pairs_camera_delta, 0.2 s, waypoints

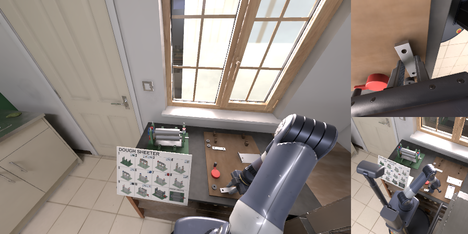R 323 428 694, -35 76 55, 7 61 -79, 23. Base. Camera 798, 0 -79 -61

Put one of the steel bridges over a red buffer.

position x=+0 y=-25 z=-8 rotation rx=+1.5 ry=-2.9 rz=-2.8 grip=-12 | base forward=+0 left=+0 turn_left=+0.0
